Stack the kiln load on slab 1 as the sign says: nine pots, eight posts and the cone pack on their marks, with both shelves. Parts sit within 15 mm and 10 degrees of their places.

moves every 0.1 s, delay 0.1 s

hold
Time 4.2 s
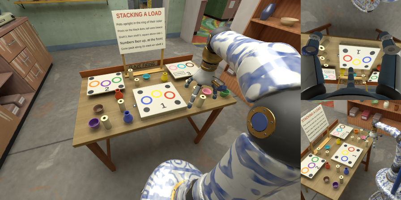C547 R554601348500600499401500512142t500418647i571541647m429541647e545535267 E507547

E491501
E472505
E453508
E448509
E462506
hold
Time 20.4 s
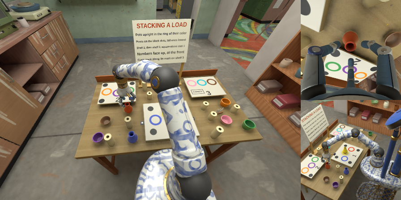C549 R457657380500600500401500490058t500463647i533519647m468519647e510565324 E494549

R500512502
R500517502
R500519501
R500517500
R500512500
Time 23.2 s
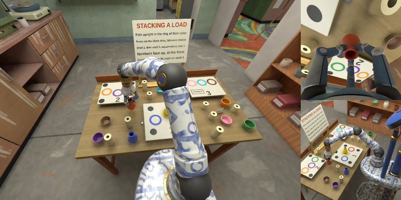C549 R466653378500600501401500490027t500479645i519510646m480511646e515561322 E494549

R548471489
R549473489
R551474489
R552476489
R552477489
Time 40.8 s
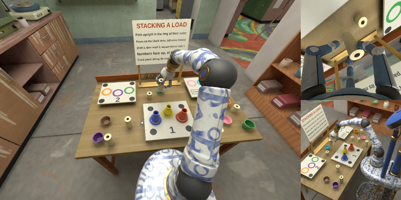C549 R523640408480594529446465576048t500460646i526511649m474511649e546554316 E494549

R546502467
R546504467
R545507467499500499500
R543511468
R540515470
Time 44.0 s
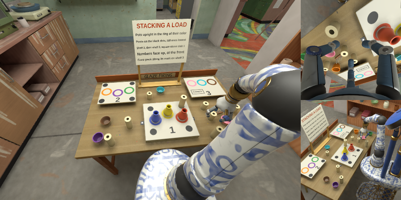C549 R592643340495600507442492581063t500460647i534520647m466520646e555538279 E494549

R523519471495500496500
R516519482496500497500
R507517491
R502512497
R501507499499500499500
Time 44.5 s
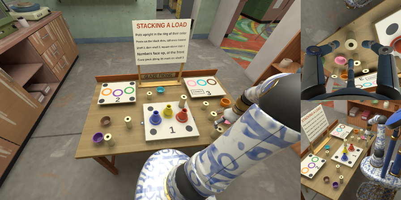C549 R601652329499600501442499581063t500460647i534520647m466520646e560539279 E494549

hold
hold
hold
R499506500t500502500i498499500m501499500
R499513500t500506499i493496499m506496499e509504501
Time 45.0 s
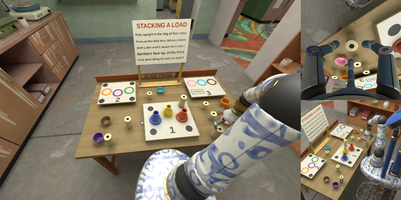C549 R601653329500600500442500581063t500460647i534520647m466520646e560540280 E494549

R499518500t500502500i498499500m501499500
R500520500t500506499i493496499m507496499
R499517500t500499501i502501501m499501501
R500512500t500499500
R500508500
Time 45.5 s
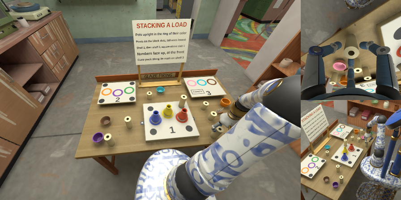C549 R601662329500600500442500581053t500465647i529517646m470517646e565542282 E494549

R500504500i502501500
R500502500
hold
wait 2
Rt500505500i495497500m505497500
Rt500511500i490494500m510494500
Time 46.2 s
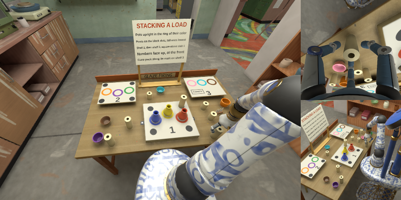C549 R601664329500600500442500581058t500463646i532519647m468519647e567543283 E494549

Rt500511500i489494500m511494500
Rt500512500i489494500m511493500
Rt500501500i497498499m503498499
Rt500504498i492496496m508495496
Rt500508496i487492493m514492493
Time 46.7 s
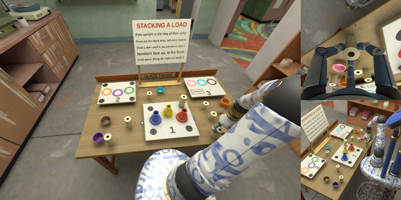C549 R601664329500600500442500581037t500474647i523513647m477513648e567543283 E494549

Rt500511495i485492492m515492492
R500495500i486493494
R499486500m514494494
R494477501
R484469503
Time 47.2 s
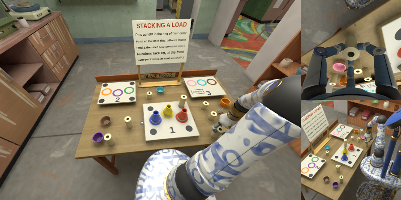C549 R601660329500600500442500581034t500475646i523512646m478512646e563541281 E494549

R472469507
R461474510
R454481512
R450486512
R451492512500500501500
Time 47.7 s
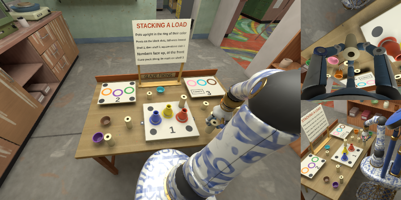C549 R585648333501600500442500581034t500475646i523512646m479512646e550536277 E494549

R452497512
R460504510
R471513507
R483517504
R493516502
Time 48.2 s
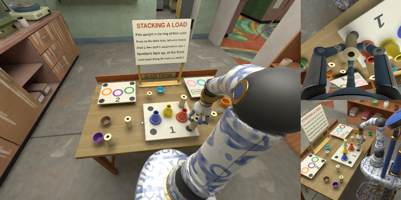C549 R562650338501600500442501581034t500475645i523512646m479512646e544535278 E494549

R499511501
R500508500
R500504500
hold
hold
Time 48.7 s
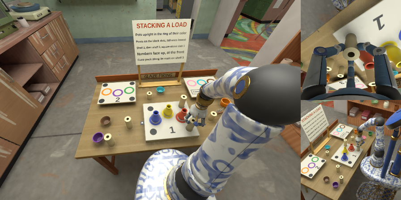C549 R561654338500600500442500581034t500475645i522512646m478512646e546536280 E494549

Rt500507497i489495495m510495496
Rt500502499i496498499m504498499
R500500499t500499500i501500500m499500500
R500497499t500499500i501501500m499501500
R500490500t500498500i502501500m499501500
R497480500t500498500i502501500m498501500
R488470498t500494500i505503500m495503500
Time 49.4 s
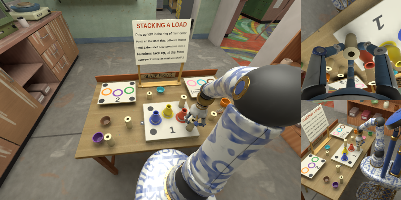C549 R561652338500600500442500581038t500473646i525514646m477513646e545536279 E494549

R476465496t500491501i507505500m492505500
R462469494i506504500
R452478492m495503500
R446488491
R444495490t500499500
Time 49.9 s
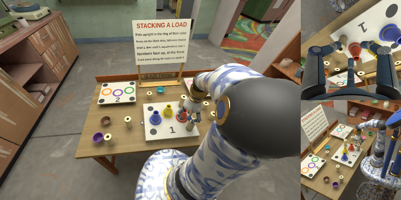C549 R544637335501600500442500581056t500464647i532518647m469518646e529533265 E494549

R444499491e483501486
R443501491
R443502490
R443501490
R443501491500500502500
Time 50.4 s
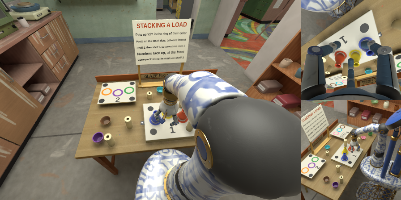C549 R518636331501600500442501581058t500463647i532518647m468518646e523533260 E494549

R443502491
R443503491
R443504490
R443505491
R443505491
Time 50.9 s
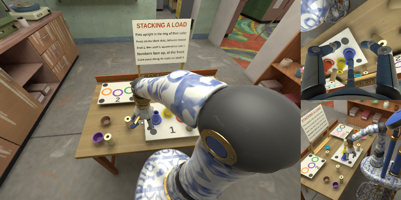C549 R488637326501600500442500581058t500463647i532518647m468518646e527533267 E494549

R442506491
R442508490
R443511491
R445513491
R449517492
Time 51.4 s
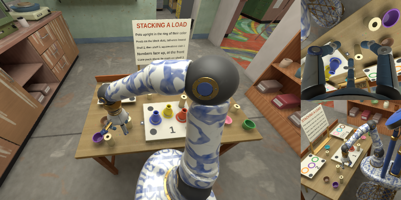C549 R459641321501600500442500581058t500463647i532518647m468518646e525540295 E494549

R455520492e467522528
R468521495
R481519497
R492514499
R498508499
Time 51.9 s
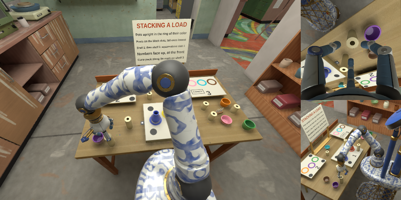C549 R439652317501600500442500581058t500463647i532518647m468518646e509551308 E494549

R500503500
hold
R500500500
hold
R500501500
R500506500
R500512499
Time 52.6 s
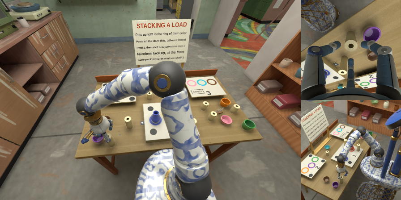C549 R438653318500600501442500581058t500463647i532518647m468518646e509551308 E494549

R499517499
R499519500
R500517500
R500513500
R501508500
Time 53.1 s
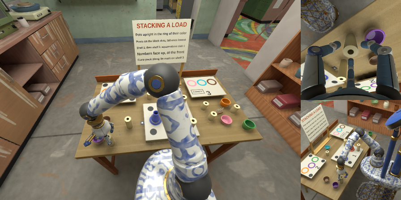C549 R438662317500600500442500581058t500463647i532518647m468518646e505554311 E494549

R500504500
hold
R500500500
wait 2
Rt500505500i495497500m505497500
Rt500511500i490495500m509495500
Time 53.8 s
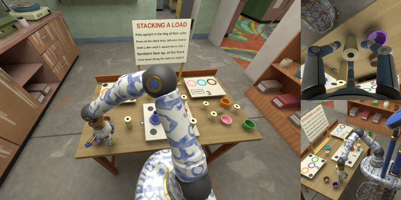C549 R438664317500600501442500581056t500464647i531518647m469518646e505555311 E494549

Rt500512500i490494500m510494500
Rt500512500i490494500m510494500
Rt500502499i498499499m502499499
Rt500505498i493496497m507496497
Rt500509496i487493494m513493494
Rt500511495i485492493m515491493
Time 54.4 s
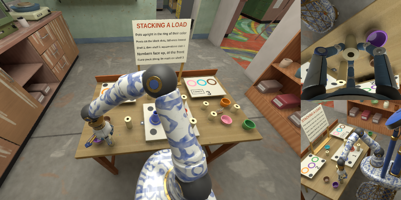C549 R438664317500600501442500581036t500474646i523513646m477514646e505555311 E494549

R501495500
R501486500t500510496
R508476502i487493494
R519469504
R532468507e534479485
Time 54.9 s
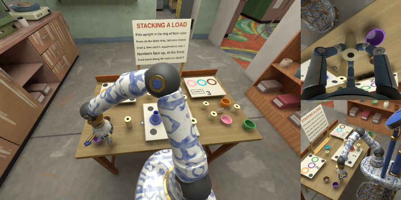C549 R439659318500600501442500581034t500476646i521512646m477513646e508552309 E494549

R542473510
R549480512
R552485512
R553488512
R553491512
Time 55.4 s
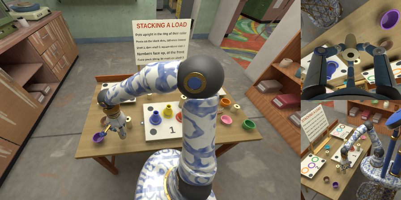C549 R461646323499600501442499581034t500475646i521512646m477513646e526541297 E494549

R554493513e519489467
R554496513
R553500512
R551505512
R544512510
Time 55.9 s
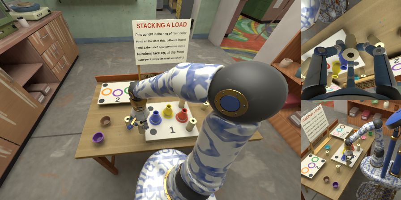C549 R489643329499600500442499581034t500475646i521512646m477513646e534535279 E494549

R532518508
R518520504
R508517502
R502512500
R500508500
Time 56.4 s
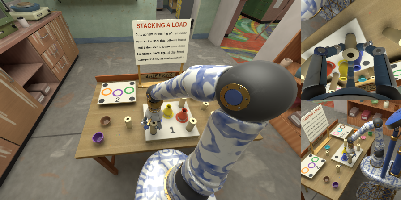C549 R503652333499600500442500581034t500475646i521512646m477513646e539536282 E494549

R499504500
R500502500
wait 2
Rt500505498i493497497m507496497
Rt500499500i499500500m501500500
R501501500i501500500m499500500
R501499500t500498500i501501500m499500500
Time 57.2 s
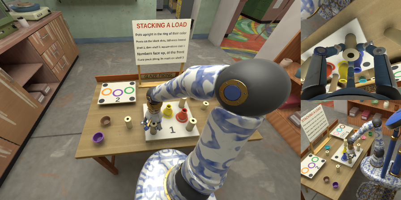C549 R503654333500600500442500581035t500475646i522512646m477513646e540536285 E494549

R500492500t500498500i502501500m498501500
R499484500t500497500i502501500m498501500
R494474501t500491500i508505500m493504500
R487469504i508505501
R475474509t500493501m494504501
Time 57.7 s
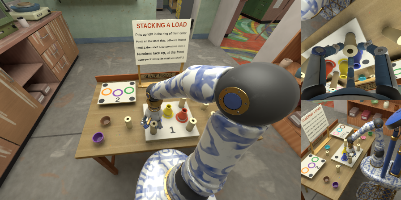C549 R502646333500600501442499581047t500468646i527515646m472516646e534534276 E494549

R464485513
R458498516
R455508516i501501500
R454516515
R456520515
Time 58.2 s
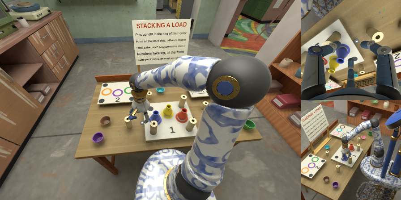C549 R484642339500600500442500581057t500463647i531518647m468519647e537539293 E494549

R461520514
R467518512
R476513508e487516522
R484509505
R491505503
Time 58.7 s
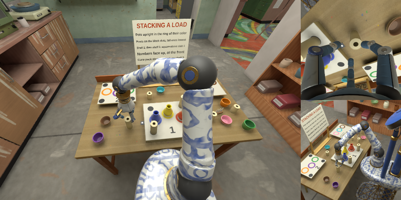C549 R465652346501600500442501581058t500463647i532519647m468519647e527551313 E494549

R495503502
R498501501
hold
hold
R500506500
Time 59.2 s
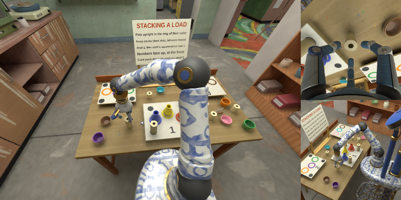C549 R463653347500600500442500581058t500463647i532519647m468519647e526551314 E494549

R499512500
R499518500
R499520500
R500517500
R500512500
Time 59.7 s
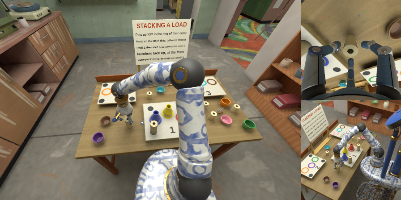C549 R462661347500600500442500581058t500463647i532519647m468519647e525554317 E494549

R500507500
R500504500
hold
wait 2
Rt500506500i495497500m505497500
Rt500512500i490494500m510494500
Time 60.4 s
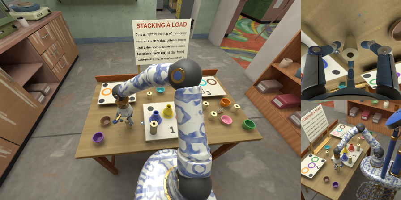C549 R462664347500600500442500581058t500463647i532519647m468519647e524555318 E494549

Rt500513500i490494500m511494500
Rt500512500i489494500m511494500
Rt500501500i495497500m501499500
Rt500502499i499499500m503497499
Rt500507497i493496497m508494496
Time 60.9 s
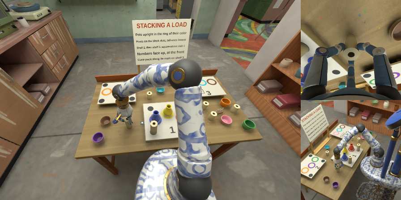C549 R462664347500600500442500581037t500474648i522513648m476515648e524555318 E494549

Rt500513495i489493494m514491493
R500495500t500513495i487493494m516491493
R501486500t500510496i489494495m512492495
R507475505
R517468514
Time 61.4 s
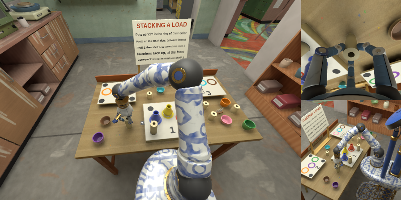C549 R463660347500600500442500581034t500476647i522512647m477514647e526553316 E494549

R527469524t500511495i488493494m514492494
R535476530t500512495i487492493m515491493e525497497
R540482535t500514495i485491493m517490493
R542488536t500513495
R542492536
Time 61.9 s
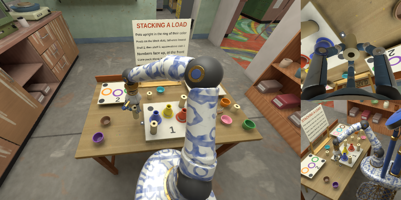C549 R477648360500600500442500581034t500476646i521513646m477514647e535551314 E494549

R542495536
R538502533
R529511525
R517516515
R508517507
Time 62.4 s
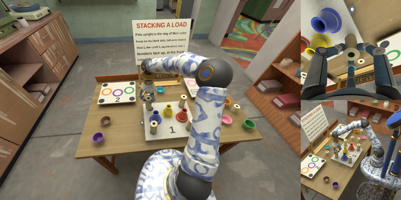C549 R497648377500600500442500581034t500476647i522512646m478514647e544555317 E494549

R502513502
R500509500
R500504499
hold
R500501500
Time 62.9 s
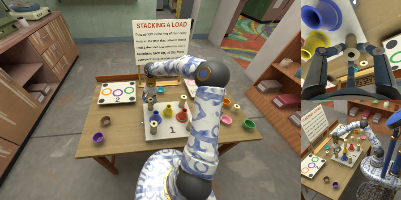C549 R499654379500600500442500581034t500476647i522512646m478514647e545557320 E494549

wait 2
Rt500507498i492495497m508495497
Rt500499500i499500500m501500500
R500500500i501500500m499500500
R500498500t500498500i501501500m499501500
R499491499t500498500i501501500m498501500e503499499
R496483499t500498500i502501500m498501500
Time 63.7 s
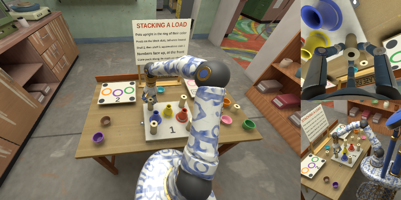C549 R499654379500600500442500581038t500474647i524513647m476515647e545557320 E494549

R487477496t500492500i507504500m493503500
R474477492t500487500i511507500m489505500
R461486487t500483499i515509499m486507499
R453496485t500482499i516510499m485509499
R449504485t500486500i513507500m487507499
